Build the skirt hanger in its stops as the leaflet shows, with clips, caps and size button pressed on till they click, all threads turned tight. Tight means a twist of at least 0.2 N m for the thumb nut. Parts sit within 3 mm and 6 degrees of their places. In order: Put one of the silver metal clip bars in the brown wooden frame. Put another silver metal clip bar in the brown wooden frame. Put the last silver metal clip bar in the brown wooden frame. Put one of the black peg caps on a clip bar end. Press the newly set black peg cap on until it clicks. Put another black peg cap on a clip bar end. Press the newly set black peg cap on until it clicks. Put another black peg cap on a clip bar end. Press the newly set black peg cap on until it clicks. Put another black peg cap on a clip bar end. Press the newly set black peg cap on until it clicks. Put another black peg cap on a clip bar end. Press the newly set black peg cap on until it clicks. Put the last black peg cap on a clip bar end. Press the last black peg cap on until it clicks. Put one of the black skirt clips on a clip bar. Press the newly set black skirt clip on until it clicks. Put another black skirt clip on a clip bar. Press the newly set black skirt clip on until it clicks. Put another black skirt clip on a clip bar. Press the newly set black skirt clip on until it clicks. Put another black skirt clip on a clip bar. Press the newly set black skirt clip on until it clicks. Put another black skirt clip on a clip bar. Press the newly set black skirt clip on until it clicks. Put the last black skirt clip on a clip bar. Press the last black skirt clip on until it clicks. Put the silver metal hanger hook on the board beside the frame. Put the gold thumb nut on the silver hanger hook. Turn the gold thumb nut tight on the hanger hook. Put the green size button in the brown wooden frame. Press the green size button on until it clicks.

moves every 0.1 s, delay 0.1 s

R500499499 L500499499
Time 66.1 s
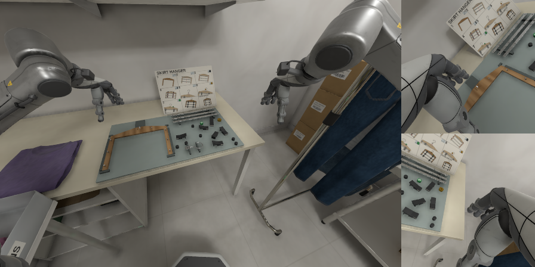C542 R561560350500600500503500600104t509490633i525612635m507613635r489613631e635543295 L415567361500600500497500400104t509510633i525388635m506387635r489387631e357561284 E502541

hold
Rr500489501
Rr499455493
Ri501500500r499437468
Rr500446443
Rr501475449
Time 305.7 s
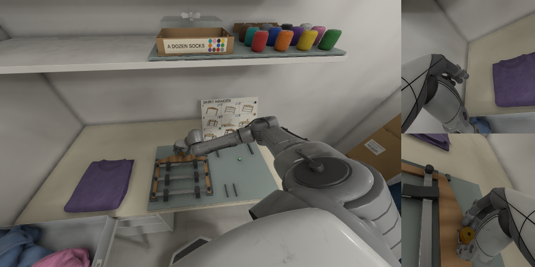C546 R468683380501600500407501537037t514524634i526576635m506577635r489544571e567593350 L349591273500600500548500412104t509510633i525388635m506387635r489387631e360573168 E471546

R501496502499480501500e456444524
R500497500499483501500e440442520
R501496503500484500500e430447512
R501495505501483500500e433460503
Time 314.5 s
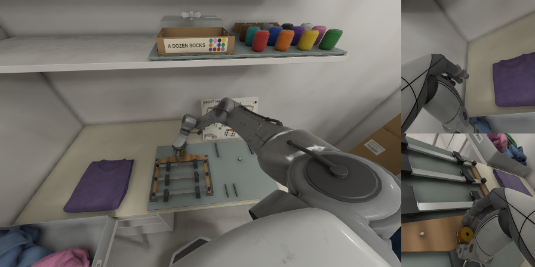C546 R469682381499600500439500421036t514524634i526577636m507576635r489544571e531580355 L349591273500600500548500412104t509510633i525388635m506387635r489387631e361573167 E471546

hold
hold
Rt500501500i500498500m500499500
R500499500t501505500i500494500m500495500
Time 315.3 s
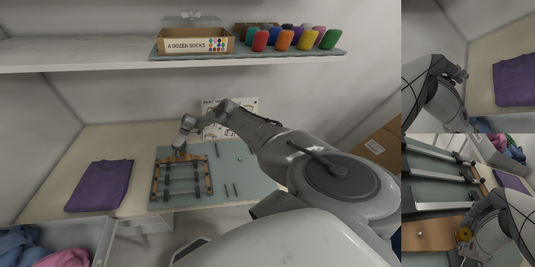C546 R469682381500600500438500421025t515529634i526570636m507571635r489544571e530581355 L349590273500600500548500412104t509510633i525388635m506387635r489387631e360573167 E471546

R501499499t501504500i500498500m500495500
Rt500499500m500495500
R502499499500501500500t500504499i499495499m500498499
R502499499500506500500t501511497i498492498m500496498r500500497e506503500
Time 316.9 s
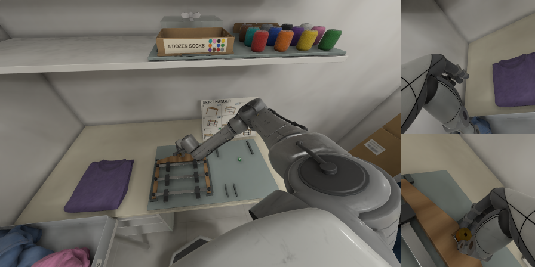C546 R469682382500600499458500591018t515531634i526566636m506565635r489546561e556582356 L349591273500600500548500412104t509510633i525388635m506387635r489387631e360573168 E471546

R501499499501554499500t501519494e462523491
R500499499501554499500t501520494m500494498
R500499499500554499500t501519494e457523485
R501499499500554499500t501519494
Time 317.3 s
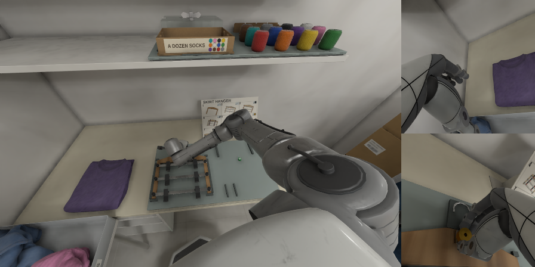C546 R469682381499600500536501593019t515531634i526566636m506565635r489546560e543592352 L349590273500600500548500412104t509510633i525388635m506387635r489387631e360573168 E471546

R500499499500554499500t501520494e455518481
R500499499500554499500t501520494
R500499499500554499500t501520494
R500499499500553499500t501520494m500493497e453504480
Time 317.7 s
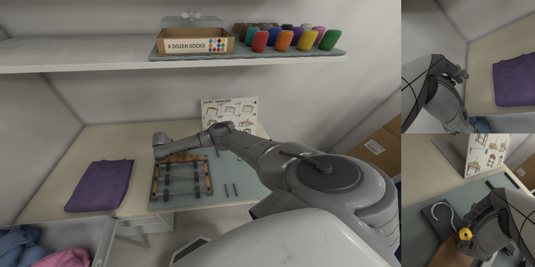C546 R469682381499600500592501539019t515531634i526566636m507566635r489546560e526600345 L349591273500600500548500412104t509510633i525388635m506387635r489387631e360573168 E471546

R500499499500547499500t501520494
R499498501501540500500t501519494e453505472
R500498500501534500500t501519494e449504465
R503500497500520499500t500516495i498488496m500488495
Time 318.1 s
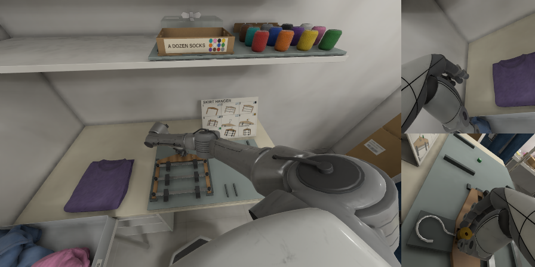C546 R469682382499600500597501474019t516533634i526567636m507568636r489546560e509603336 L349591273500600500548500412104t509510633i525388635m506387635r489387631e360573168 E471546

R502501497500507499500t500516495
R502500498t500515496i498490497m499492497
R502499498t500513496i498491497m499493497
Rt500515496
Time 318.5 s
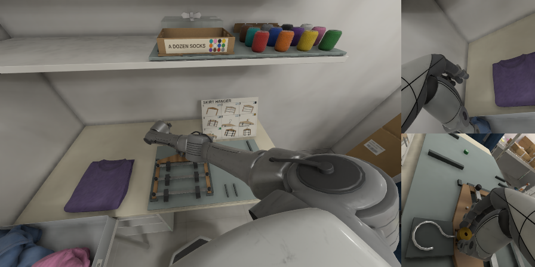C546 R469682381500600500593500463019t515532634i526566636m507567635r489546560e500602330 L350591273500600500548500412104t509510633i525388635m506387635r489387631e361573168 E471546

Rt500512497i499493498m500495498
Rt500504500i500498500m500499500
R501499498500498501500t500499500i500501500m500501500
R502499498500496501500
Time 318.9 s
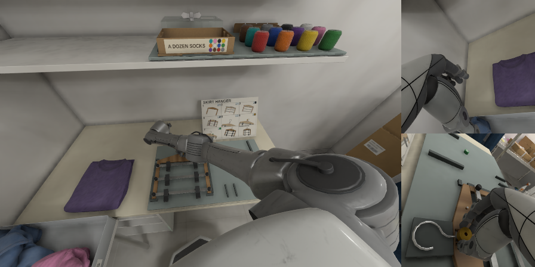C546 R469682381500600500593500463020t515532634i527567636m506568636r489546560e500602330 L349591273500600500548500412104t509510633i525388635m506387635r489387631e361573168 E471546

R502500498500493500500t500499500i499500500
R502499499500485500500t500499500i500501500m500501500
R502498499500475500500t499497500i500503500m500504500
R502499499500463500500t499494500i499509499m500509500r500499504
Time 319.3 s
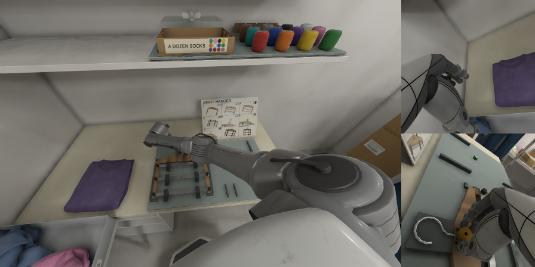C546 R469682381500600500598500480023t515530634i527569636m506569636r489546560e505605331 L350591273500600500548500412104t509510633i525388635m506387635r489387631e361573168 E471546

R502500500500454500500t499494500i499508499r500497507
R502500500500451501500r500498508
R502499500500450501500t500499500i500501500m500501500r500499506
R502499500500450500500t500501500r500500504e546495518
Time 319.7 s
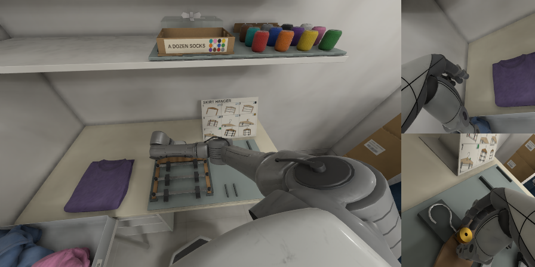C546 R469682381500600500589500546037t514524634i526577635m506577636r489544568e523612334 L349591273500600500548500412104t509510633i525388635m506387635r489387631e361573168 E471546

R501500500500450500500
R501500500500450501500r500500502e545483520
R501499500499449501500
R501498501499449501500
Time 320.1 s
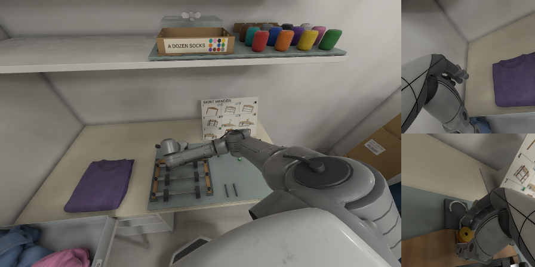C546 R469682381501600500532499595036t514525634i526577636m506577635r489544571e543608342 L349591273500600500548500412104t509510633i525388635m506387635r489387631e360573168 E471546

R501499502499450501500e539474515
R501499501499450502500
R501498501499450502500e528470513
R501498502499450502500
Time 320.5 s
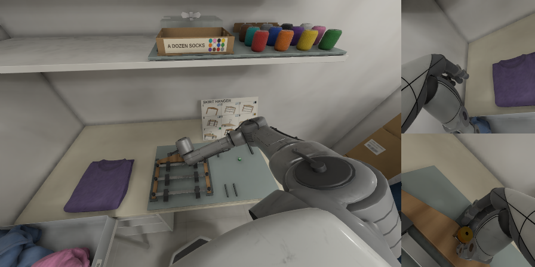C546 R469682381502600500458500591036t514525634i526577636m506577635r489544571e559598348 L349590273500600500548500412104t509510633i525388635m506387635r489387631e360573168 E471546

R500498502499450501500
R500498502499450501500e491460518
R499498502499450502500
R499497503499450502500
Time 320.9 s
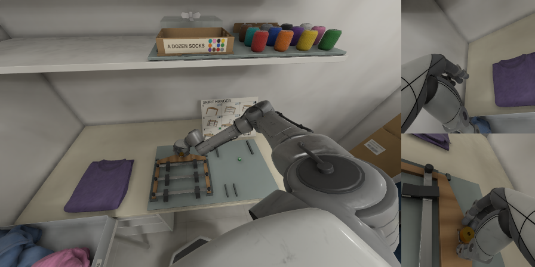C546 R469683380502600501407501537036t514525634i526577636m506577635r489544571e562584355 L349591273500600500548500412104t509510633i525388635m506387635r489387631e360573168 E471546

R499496504499450501500e440461513
R499494505499450501500e439480504
R499494503499450500500e448506496
R499495502500450500500e458529489
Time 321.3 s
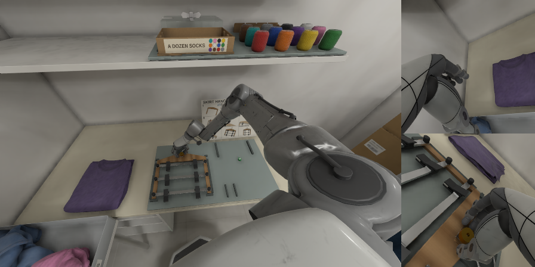C546 R469683381499600501407499463036t514525634i526577636m506577635r489544571e543569360 L349591273500600500548500412104t509510633i525388635m506387635r489387631e360573167 E471546

R501497501500454499500e463541483
R502498501499473498500
hold
R499497500500499500500
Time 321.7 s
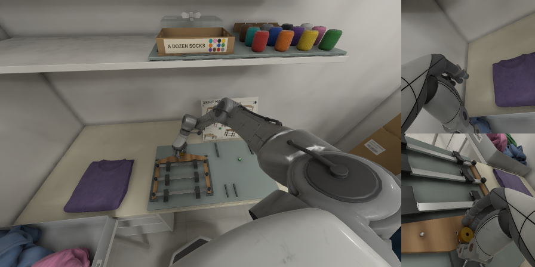C546 R469683381500600500438500421036t514525634i526577636m506577635r489544571e530580355 L349591273500600500548500412104t509510633i525388635m506387635r489387631e361573167 E471546

hold
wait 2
Rt500501500i500499500m500499500
R501498500t501504500i500495500m500496500
Rt501505500i500494500m500495500e499507498
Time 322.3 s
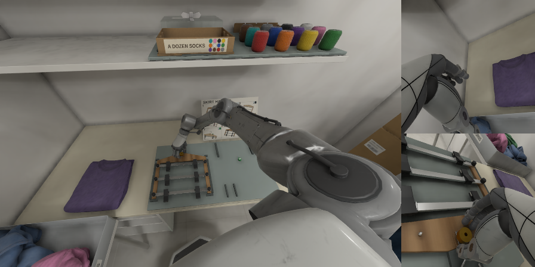C546 R469682381500600500439500421036t514525634i526577636m506577635r489544571e529580355 L349591273500600500548500412104t509510633i525388635m506387635r489387631e360573167 E471546

Rt501505500i500494500m500495500
Rt501504500i500494500m500495500
Rt501504500i500494500m500495500
Rt500499500i500496500m500495500
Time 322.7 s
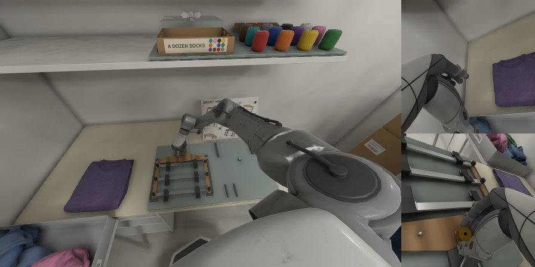C546 R469682381500600500438500421024t515530634i526570636m506571636r489544571e530581355 L349591273500600500548500412104t509510633i525388635m506387635r489387631e360573167 E471546

Ri499499500m500495500
Ri499500499m500495499
Rt500504499i499496499m500499499
Rt501511498i499492498m500496498r500500498
Rt501516496i499490498m500494497r500500497
Rt501514496r500500497
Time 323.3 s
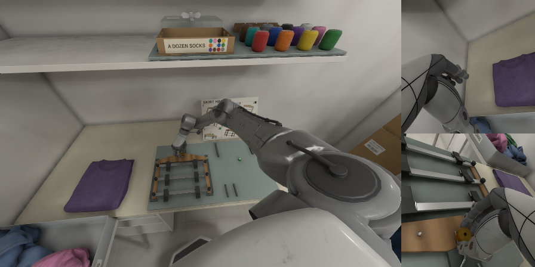C546 R468682381500600500439500421020t515530634i526567636m506566635r489544571e530581355 L349591273500600500548500412104t509510633i525388635m506387635r489387631e360573167 E471546

Rt501514496r500500497
Rt501514496m500493497r500500497
Rt501514496r500500497
Rt501514496i498490496r500501497
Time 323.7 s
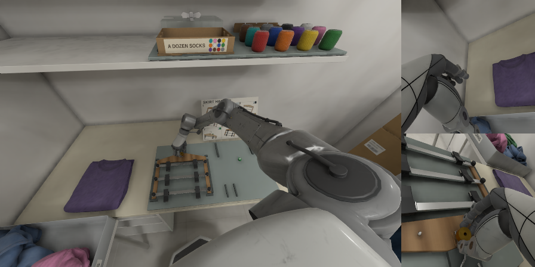C546 R468682381500600500438500421019t515531634i526567636m507565635r489544566e530581355 L349591273500600500548500412104t509510633i525388635m506387635r489387631e360573167 E471546

Rt501515496r500501497
Rt501515496i498490497r500501497
R502499499500501500500t501516496r500501497
R502499499500502500500t501516496
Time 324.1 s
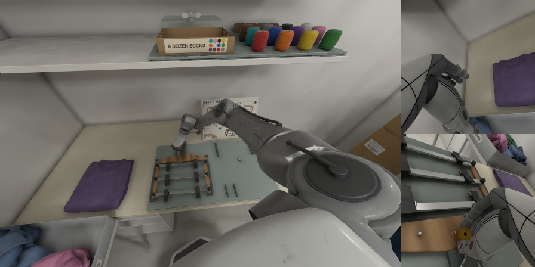C546 R468682381500600500438500421019t515531634i526567636m507565635r489545563e530581355 L349591273500600500548500412104t509510633i525388635m506387635r489387631e360573167 E471546

R502499500500516500500t501516495r500501498e517497504
R502500500500536500500t501518495i498489496m500492497
R502499500501549500500t501518495
R502499500501553501500t501519494i498489496
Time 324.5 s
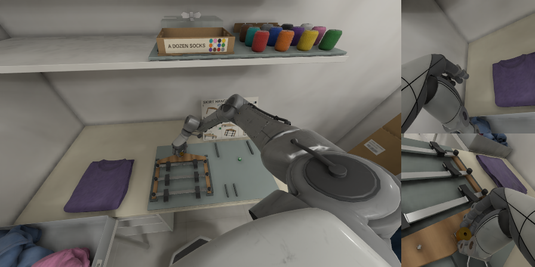C546 R469682381501600500415500448019t515531634i526567636m507565635r489546560e538578357 L349591273500600500548500412104t509510633i525388635m506387635r489387631e361573167 E471546

R502499500500554501500t502519495
R501499500500554501500t502519495
R501499499501554501500t502519495
R501499499501554500500t502520494m499493497
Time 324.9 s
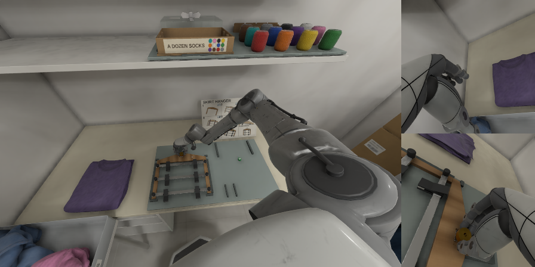C546 R468682382500600500403501525019t515531634i526566635m507564635r489546560e554574359 L349591273500600500548500412104t509510633i525388635m506387635r489387631e360573167 E471546

R501499499500554500500t502520494
R501499499501554500500t502520494
R501500499501554500500t502520494
R501499499501554500500t502520494e472526492
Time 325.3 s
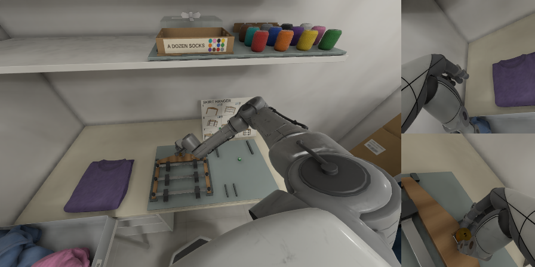C546 R469682382500600499450501587019t515531634i526566635m507565635r489546560e556580356 L349591273500600500548500412104t509510633i525388635m506387635r489387631e360573168 E471546

R500499499501554499500t502520494
R500499499501554499500t502520494e460525488
R500499499501554499500t502520494
R500499499501554499500t502520494e456522484
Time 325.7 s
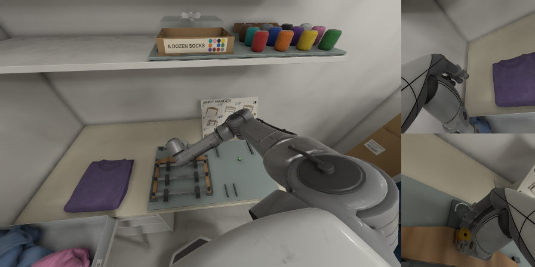C546 R469682382499600499528501596018t515531634i526566635m506564635r489546560e545591353 L349591273500600500548500412104t509510633i525388635m506387635r489387631e360573168 E471546

R500499499500554499500t502520494
R500499499500554499500t502520494
R500499499500554499500t502520494e452511479
R499499499500554499500t502520494
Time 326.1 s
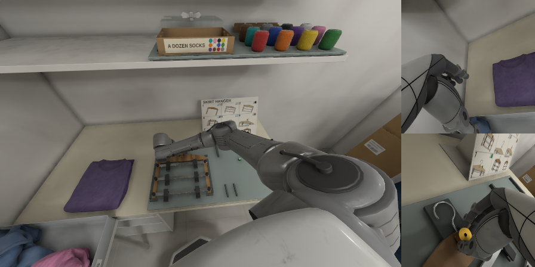C546 R469682381499600499589501546018t515531634i526566635m506565635r489546560e528600345 L349590273500600500548500412104t509510633i525388635m506387635r489387631e360573168 E471546

R499499499500549499500t502520494
R499498500501542500500t501519494e456502478
R499498501501537500500t501519495e451502470
R501499499500527500500t501517495m500490496e455498473
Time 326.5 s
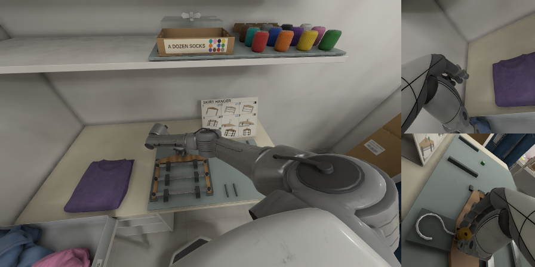C546 R469682381499600500598500480018t516533634i526567636m506567636r489546560e510602337 L349591273500600500548500412104t509510633i525388635m506387635r489387631e360573168 E471546

R502500497500512499500t501515495i498487496m500487494
Rt501516495m500488495
R502500498501500500500t501517495
Rt501517495m499489496
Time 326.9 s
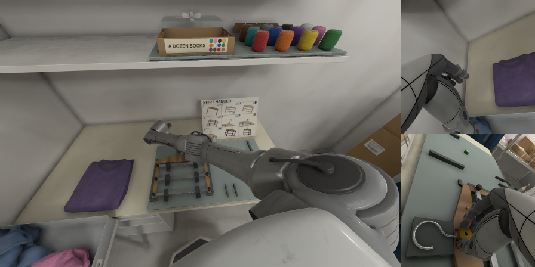C546 R469682381500600499593499463018t516533634i526567636m507567636r489546560e500602330 L350591273500600500548500412104t509510633i525388635m506387635r489387631e361573168 E471546

R502498499t501517495
Rt501517495i498489497
Rt501517495
R502499498t501517494
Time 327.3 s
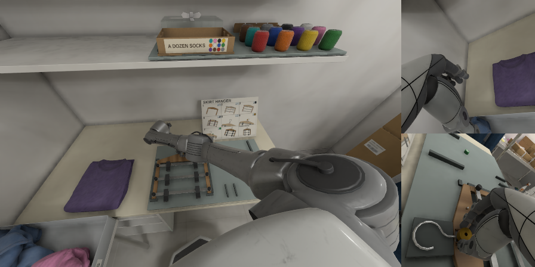C546 R469682381500600500593500463018t516532634i526567636m506567636r489546560e500602330 L349591273500600500548500412104t509510633i525388635m506387635r489387631e360573168 E471546

Rt501517495
Rt500510498i499494498m500494498
R501499498t500501500i500499500m500499500
R501499498500498500500t500500499i500501500m500501500
R501499498500496500500t500499500i500501500m500501500
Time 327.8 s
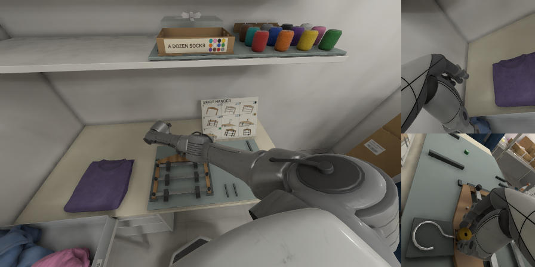C546 R469682381500600500593500463019t515531634i527567636m506567636r489546560e501602330 L349591273500600500548500412104t509510633i525388635m506387635r489387631e360573168 E471546

R502499498500491501500i500501500m500501500
R502499499500482501500t500499500
R502499499500471500500t499496500i499504499m500504499
R502500499500460500500t499493500i499510499m500510499r500498505
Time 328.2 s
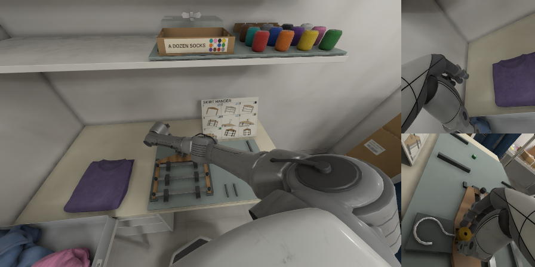C546 R469682381500600500597500478023t515530634i527569637m506569636r489546560e506606331 L350591273500600500548500412104t509510633i525388635m506387635r489387631e361573168 E471546

R502500500500453500500i499510499m500510499r500497507e543511511
R502500500500450500500t500497500i500505500m501505500r500497507
R502500500500450500500i500499500r500499506
R502500500500450501500t500501500m500498500r500500504e547493519
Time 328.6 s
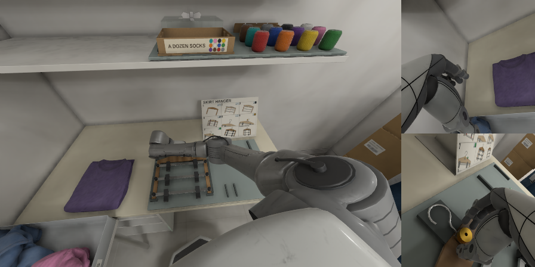C546 R469682381501600500590499543039t514524634i526579635m506578635r489543567e524612335 L349591273500600500548500412104t509510633i525388635m506387635r489387631e361573168 E471546

R502499500499450501500m500499500
R502499500499449501500
R501499501500450501500r500500501e542478517
R501499501500450501500
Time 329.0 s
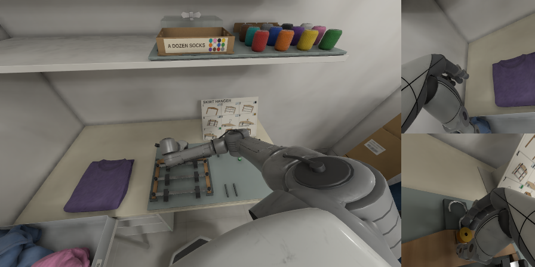C546 R469682381501600500536500593036t514525634i526577635m507577635r489543570e544607343 L349590273500600500548500412104t509510633i525388635m506387635r489387631e360573168 E471546

R501498501499450501500e537473515
R500498501499449502500
R500498502499449502500e525470513
R501498502499450501500
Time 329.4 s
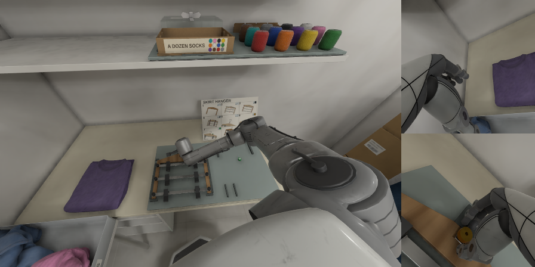C546 R469682381502600500462500592036t514525634i526577635m507577635r489543571e560596349 L349591273500600500548500412104t509510633i525388635m506387635r489387631e360573168 E471546

R501498503499450501500
R500498502499450502500e487460518
R499497502499450502500
R499497503499450501500
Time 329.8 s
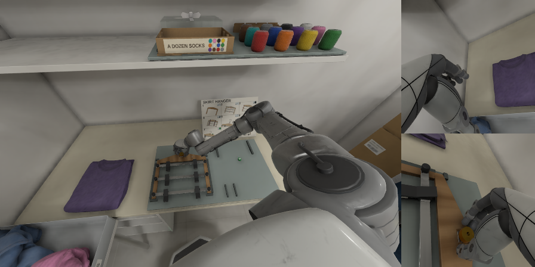C546 R468683380501600501409501541036t514525634i526577635m507577635r489543571e561581356 L349590273500600500548500412104t509510633i525388635m506387635r489387631e360573168 E471546

R499496504499450501500
R499494505499450501500e443490501
R498494504499450500500e454516492
R499496501500449499500e458536486
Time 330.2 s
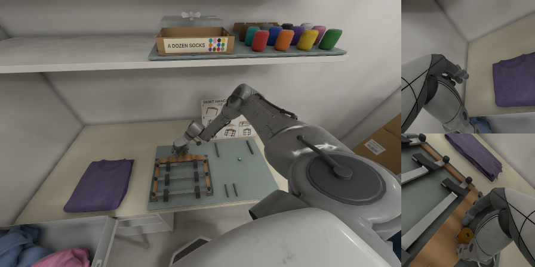C546 R469683381499600501406499467036t514525634i526577635m507577635r489543571e542569360 L349591273500600500548500412104t509510633i525388635m506387635r489387631e360573167 E471546

R501498501500459499500e465539483
R501498501499479499500
hold
R500497500
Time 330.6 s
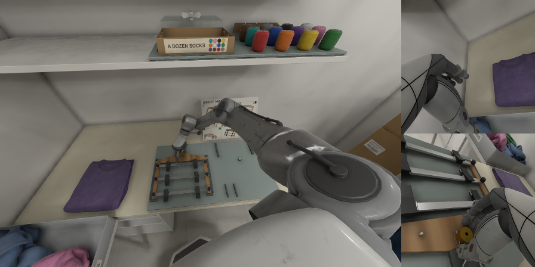C546 R469683381499600500438500421036t514525634i526577635m507577635r489543571e530581355 L349591273500600500548500412104t509510633i525388635m506387635r489387631e361573167 E471546

hold
hold
hold
hold
R501498499
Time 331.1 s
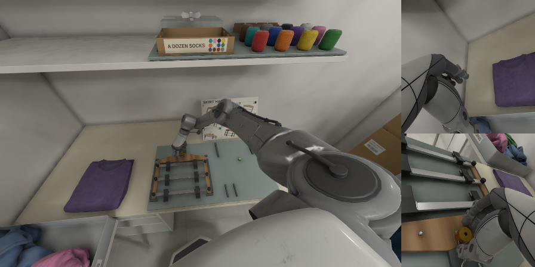C546 R469682381500600500439500421036t514525634i526577635m507577635r489543571e529581354 L349591273500600500548500412104t509510633i525388635m506387635r489387631e360573167 E471546

hold
R501498499
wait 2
R502499499t500501500i500498500m500498500
R503500498t501505500i500495500m500495500e501506498
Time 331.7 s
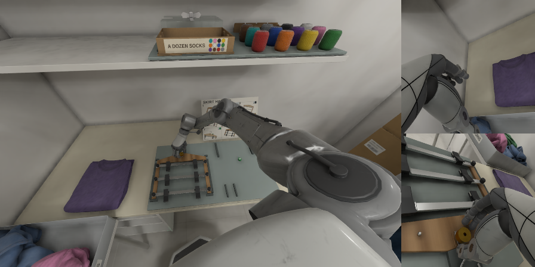C546 R468682381500600500438500421036t514525634i526577635m507577635r489543571e529581355 L349591273500600500548500412104t509510633i525388635m506387635r489387631e360573167 E471546

Ri500495500m500495500e501507498
Rt501505500i500495500m500495500
Rt501504500i500494500m500495500
R501499499t501504500i500495500m500495500
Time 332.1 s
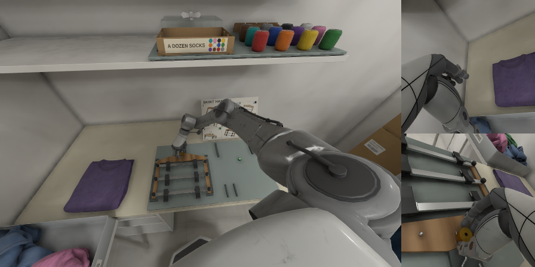C546 R469682381500600500438500421025t515530634i526571636m507571635r489543571e530581355 L349590273500600500548500412104t509510633i525388635m506387635r489387631e360573167 E471546

Rt500499500i500494500m500495500
Rt500501500i500498500m500499500
R501499499500501500500t501508498i499496498m500497498r500500499
R502499500500506500500t502517495i498494497m500495497r500500497
R502500500500525500500t502521494i498491497m499492497
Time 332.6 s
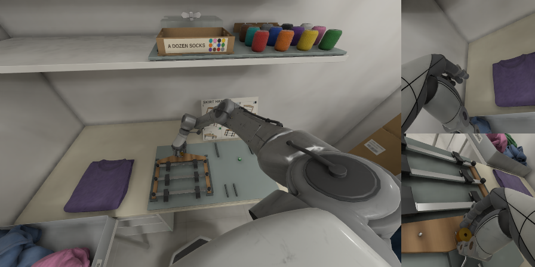C546 R469682381500600500438500422022t515530635i526567636m507568636r489543571e530581355 L349591273500600500548500412104t509510633i525388635m506387635r489387631e360573167 E471546

R502499500501544500500t502519494r500500497
R502498499501553501500t501518494i498490497r500500497
R501498499500555501500t501518495m500493497r500500497
R500498500500556501500t501518495r500500497
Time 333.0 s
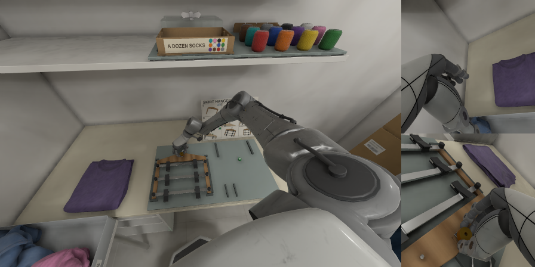C546 R469682381501600500406501465019t516532634i526567635m506566635r489543567e546575358 L349590273500600500548500412104t509510633i525388635m506387635r489387631e360573167 E471546

R500499500501556501500t501518495r500501497
R501499499501555501500t501519494r500501497
R501498499501555500500t501519494r500501497
R501498500501556500500t501519494r500501498e492519495
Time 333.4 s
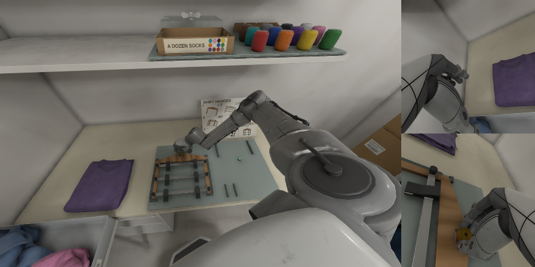C546 R469682381500600500411500546019t515531634i525567635m506566635r489544563e558576358 L349590273500600500548500412104t509510633i525388635m506387635r489387631e360573168 E471546

R501499499501556500500t501519494i499491497r500501498
R501499499501555500500t501519494r500502499e472523493
R501498499501555499500t501518494
R500498499501556499500t501518494e460525489
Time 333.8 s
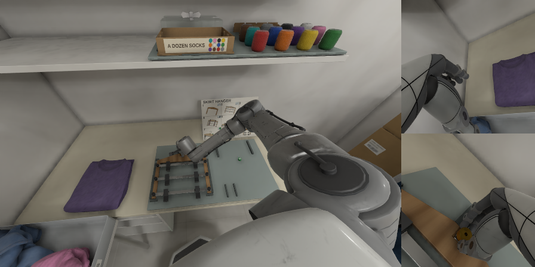C546 R469682381499600499473501596019t515532634i526567635m506566635r489546561e552584355 L349590273500600500548500412104t509510633i525388635m506387635r489387631e360573168 E471546

R500499499501556499500t501518494
R500498499500555499500t501518494e456523484
R501498499500556499500t501518494
R501498499500556499500t501518494e453516481
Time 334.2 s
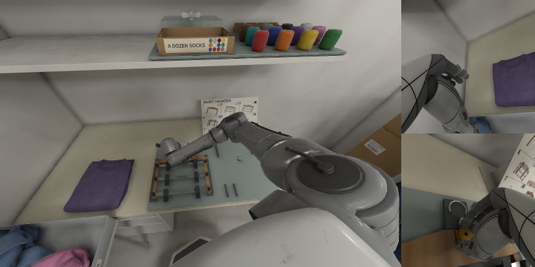C546 R469682381499600499553501585019t515532634i526567635m506566635r489547561e537595350 L349591273500600500548500412104t509510633i525388635m506387635r489387631e360573168 E471546

R500498499500555499500t501518495
R500498499500555499500t500518495
R501498498500552499500t500518494
R501498497500533499500t500518494
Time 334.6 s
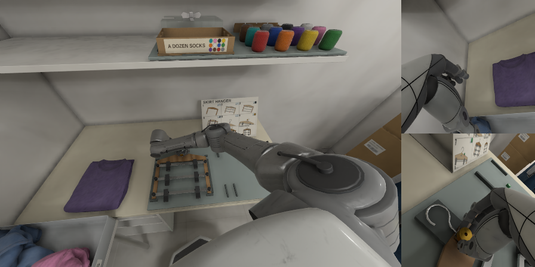C546 R469682381499600500598501519019t515532634i526566635m506566635r489547561e519601341 L349591273500600500548500412104t509510633i525388635m506387635r489387631e361573168 E471546

Rt500518494
Rt500518495
Rt500517495
Rt500513496i498493498m500495498
